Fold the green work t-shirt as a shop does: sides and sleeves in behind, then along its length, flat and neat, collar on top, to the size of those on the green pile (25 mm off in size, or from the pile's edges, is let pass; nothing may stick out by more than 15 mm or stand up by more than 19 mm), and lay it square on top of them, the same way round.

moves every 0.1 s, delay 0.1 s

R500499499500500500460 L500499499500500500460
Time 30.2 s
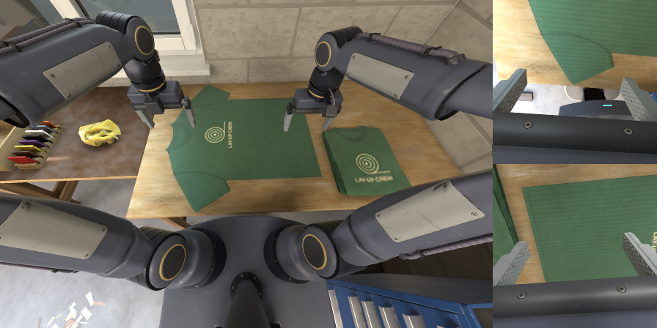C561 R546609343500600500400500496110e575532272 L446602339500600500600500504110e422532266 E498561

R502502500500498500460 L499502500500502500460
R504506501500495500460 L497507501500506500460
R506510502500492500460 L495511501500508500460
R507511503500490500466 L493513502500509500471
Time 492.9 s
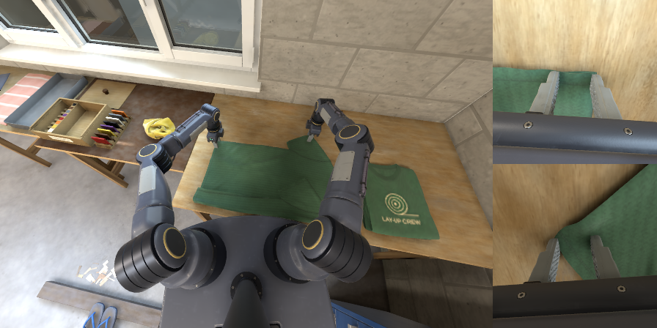C561 R589706406500600500481500402036e586616334 L460705396500600500519500598036e420636329 E498561

hold
R500501499500500500497
L499501499500500500497
R499501498500500500497
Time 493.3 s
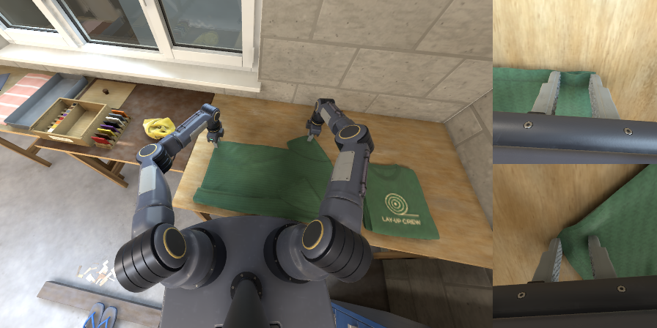C561 R590706406500600500481500402031e586616334 L460705396500600500519500598030e420636330 E498561

L500501499500500500497
R499501498500500500497
L500501499500500500497
R499501498500500500497
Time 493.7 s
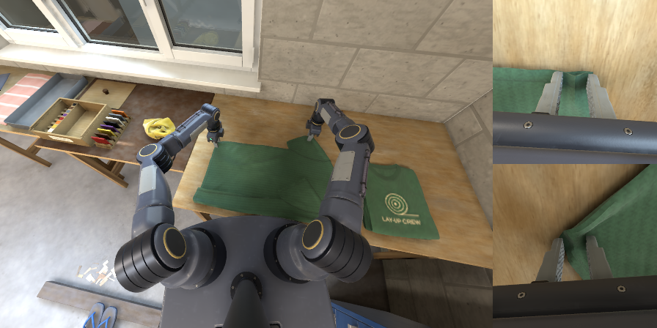C561 R589705406500600500481500402026e586616334 L460705396500600500519500598028e420636330 E498561

L499501499501500500497
R500501499500500500497
L499501499500500500497
R499501498500500500497
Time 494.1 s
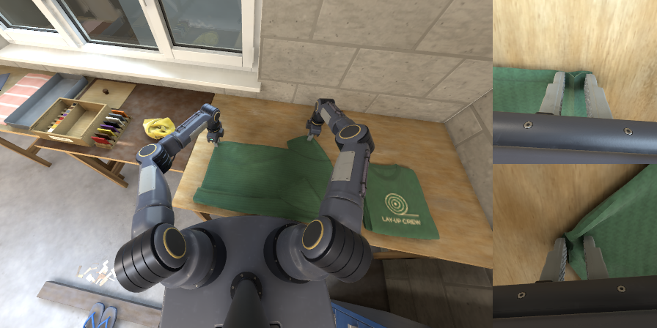C561 R589705406500600500481500402020e586616334 L460705396500600500519500598020e420636330 E498561

L500501500500500500497
R499501498500500500497
L500501499500500500497
R499501499500500500497
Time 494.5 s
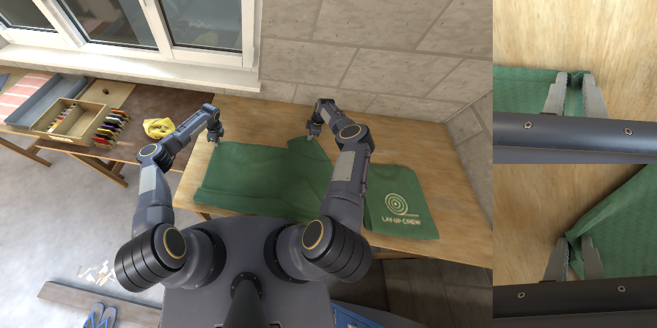C561 R589705406500600500481500402015e586616334 L460705396500600500519500598015e420636330 E498561

L500501499501500500497
R499501499500500500497
L499501499500500499497
R499501498500500500497
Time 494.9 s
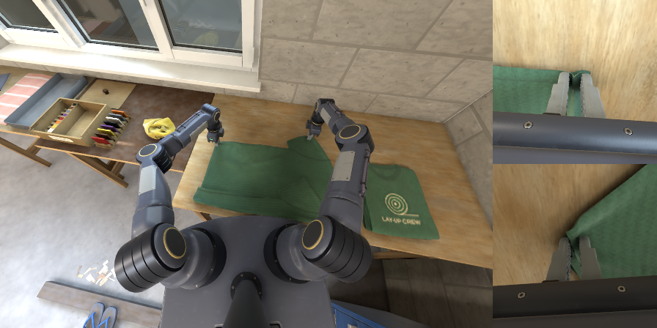C561 R589705406500600500480500402011e586616334 L460705396500600500519500598011e420636330 E498561

L499501499500500500497
R500501498500500500497
L500501499500500500497
hold
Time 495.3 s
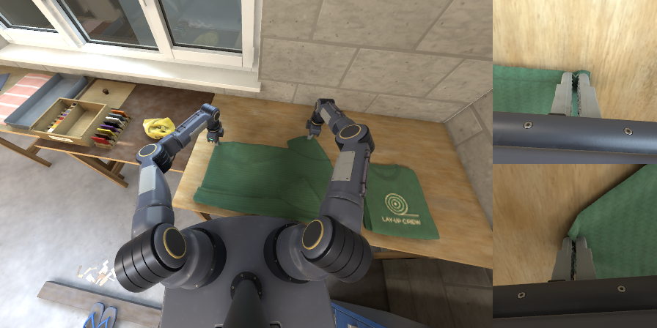C561 R589705406500600500481500402003e586616334 L460705396500600500518500598002e420636330 E498561

hold
hold
R500501499500500500507
L500501499500501500507
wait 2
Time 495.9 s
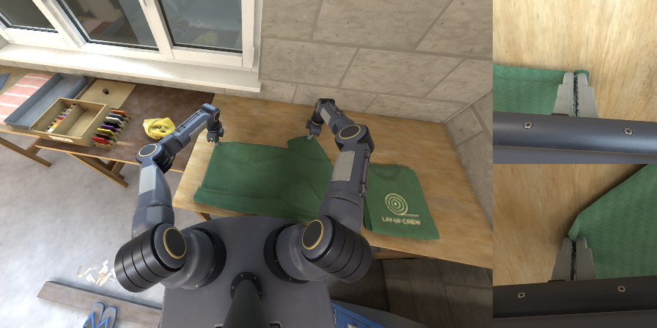C561 R589705406500600500480500402003e586616334 L460705396500600500519500598002e420636330 E498561

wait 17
R499492498500500500490 L500499498500500500490
R499484497 L499496498
R499478495 L499493498501500500500
R499475493 L499492497
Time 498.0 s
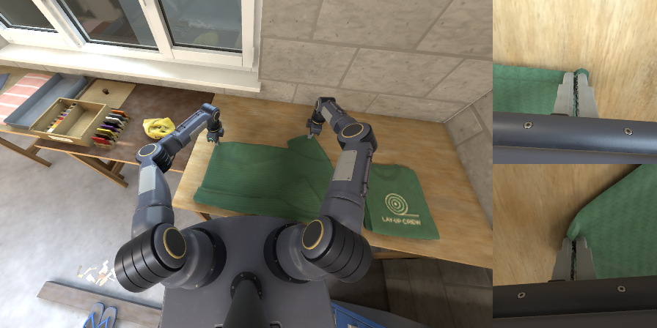C561 R589702405500600500480500402003e587613333 L460705396500600500519500598002e419635329 E498561

R498473491 L499491496
R497474489e511478491 L499491496
R497473486501500500500e514475489 L499491495501500500500
R496473483e512472488 L499491494502500499500
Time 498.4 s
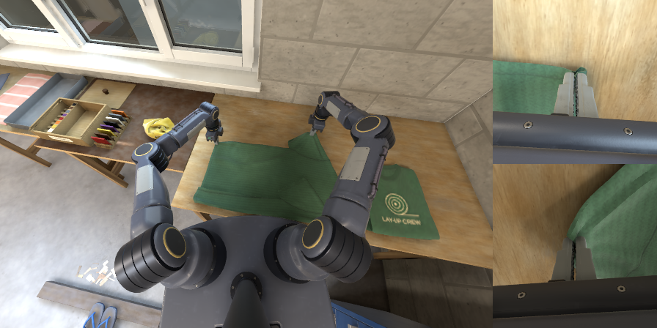C561 R589692402500600500480500402003e592602330 L460701395500600500519500598002e417634329 E498561

R495473479501500499500e511470486 L498491492502500499500
R494473476 L497491491502500500500
R494474473501500500500 L497491491502500500500
R493476470 L498492490502500499500
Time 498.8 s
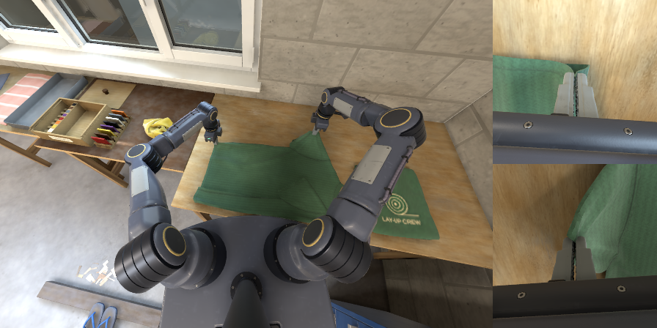C561 R587680394501600502481502402003e598588322 L459698392500600503519497598002e412632327 E498561

R492478467501500500500 L498492489503500499500
R492479464 L497492488503500499500e486502491
R491482461501500500500 L496493486503500499500e486503491
R491486460502500500500 L497495486503500499500e487502491
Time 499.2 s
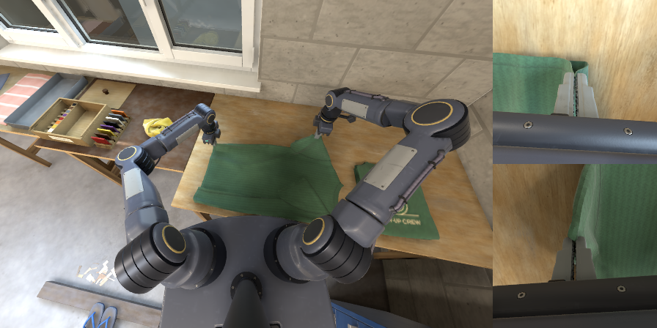C561 R583670380501600504480504402003e601573312 L458694388501600507519492598002e406632324 E498561

R490489457 L497495486503500500500e486501490
R490491456501500500500 L496496485503500500500
R490496456502500500500 L496498485503500499500
R490499456 L497498485504500499500
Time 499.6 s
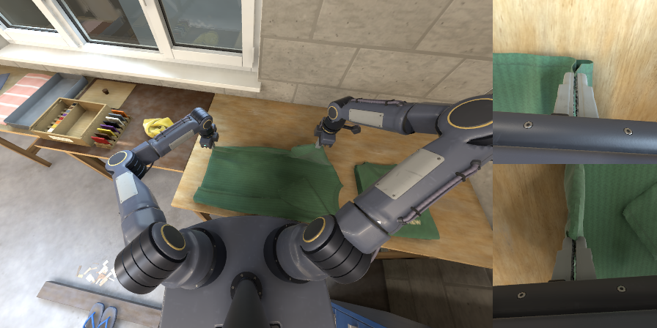C561 R579665362502600507480507402003e602560299 L457692382502599512519488597002e399632320 E498561

R491503457501500500500 L496499486504500499500
R491507459501500500500e497487484 L496500486503500499500
R491511460502500500500e498491489 L497502487503500500500
R492513462e497493494 L498503487503500500500
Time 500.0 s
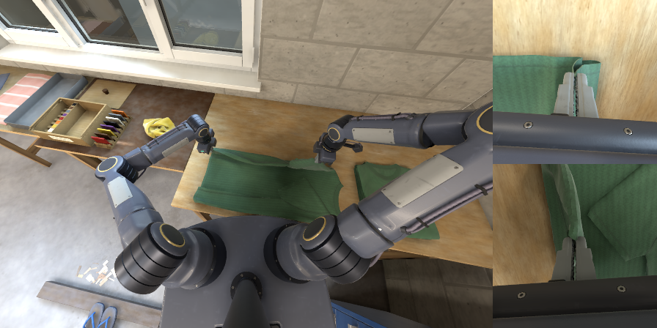C561 R576666346502600509480509402003e599552290 L455692377503599517519483597002e394633315 E498561

R493516466501500499500e496497500 L498504488503500499500
R493518469501499499500 L498504489503500499500
R494520472 L497505491
R495522475501500500500 L498505491502500500500e496507492
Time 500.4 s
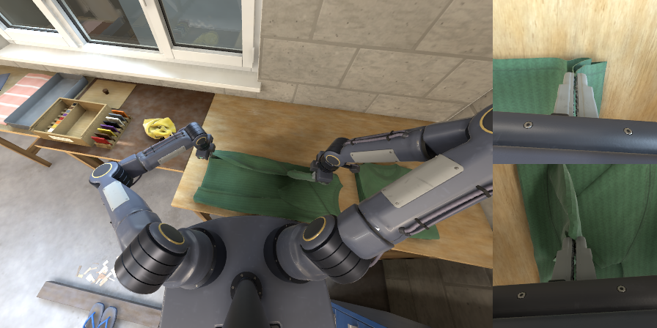C561 R572673331503599511481512403003e598550289 L454694372504598521518478596002e390635310 E498561

R495524478 L499506492
R496523481 L499506494501500499500
R497524485501500500500 L499506495501500500500
R498523489 L499506495501500500500
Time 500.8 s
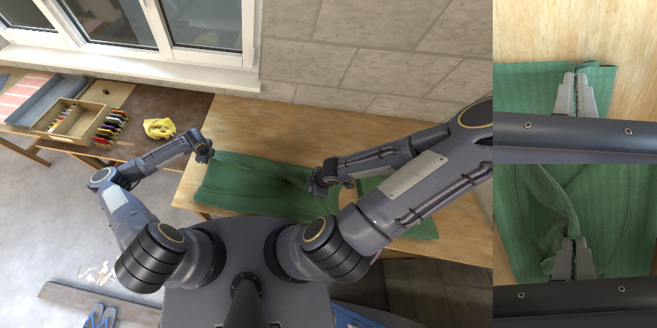C561 R570684319502599512481512403003e601557296 L453697368505597524518476595002e388637307 E498561

R499522492 L499506496501500500500
R499522494501500499500 L499506498
R499520496 L500506498
R499518498 L500505499
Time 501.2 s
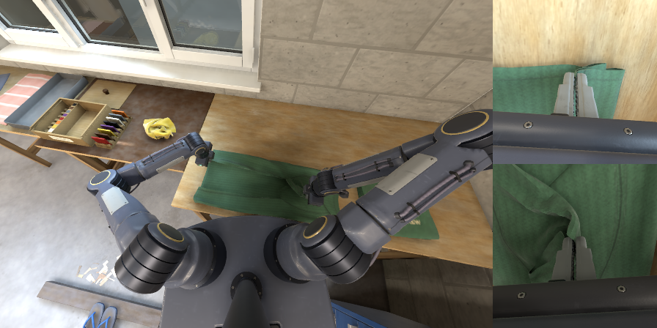C561 R569695315503599513481513403003e609571301 L453700367504597525518475595002e387639306 E498561

R500511498
hold
hold
hold
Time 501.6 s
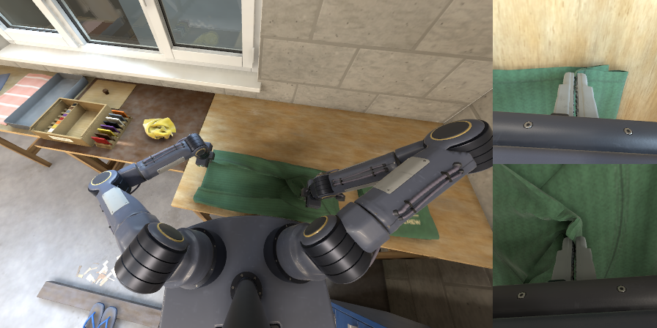C561 R569700315503599513481514403003e612578303 L453701367504597525518475595002e388640306 E498561

L500500499
hold
R501500500 L500500499
L500500499
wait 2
L499499497
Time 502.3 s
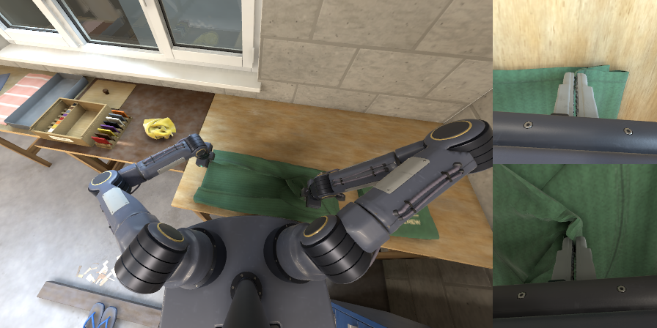C561 R569700315503599513481514403003e612578303 L453702367504597525518475595002e388640306 E498561

R499499499 L499498494
R499498498 L499497492501500500500
R499498498 L498497491
R499499498 L498497490
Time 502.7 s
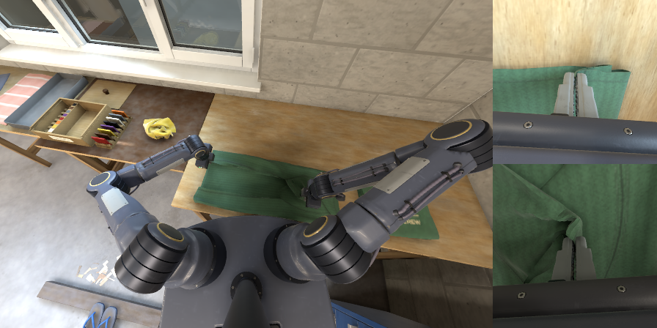C561 R569700315503599513481514403003e612578303 L453701365505597525518474595002e387639304 E498561

R499499498 L498498490e496503494
R499499497 L498499489
R498499498 L498499489
R498500498 L498500489
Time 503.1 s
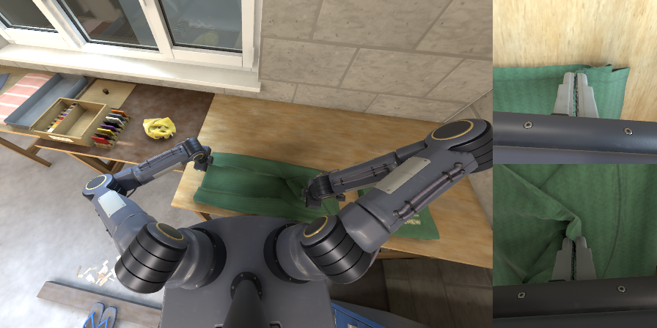C561 R568699314503599513481514403003e612578303 L452700361505597526518474595002e385640302 E498561

L498501489
R499501498 L498502489
L498502490
R499501499 L499502491
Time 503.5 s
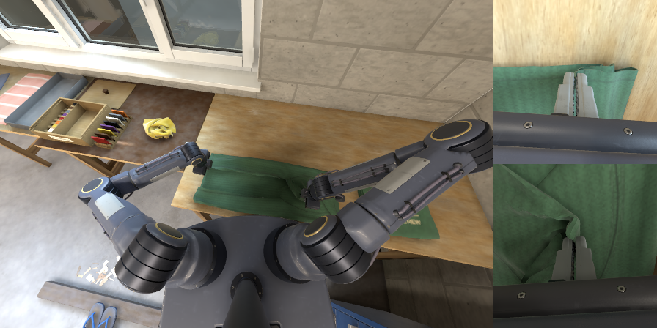C561 R568700314503599513481514403003e612579303 L451701356504597526518474595002e383640299 E498561

R499501499 L499501493
R499500499 L500501496
L500500498
hold
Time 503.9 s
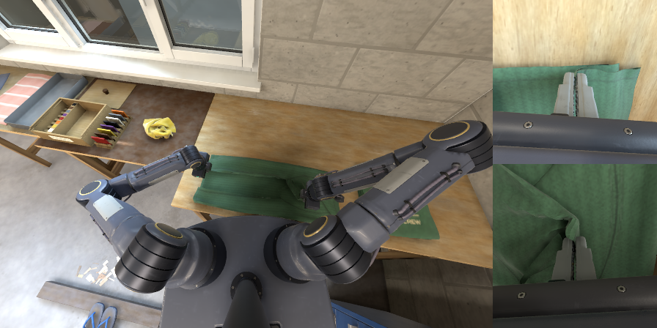C561 R567700314503599513481514403003e613579304 L451702353505597526518474595002e382640297 E498561

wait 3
L499499500
hold
hold
L500499499
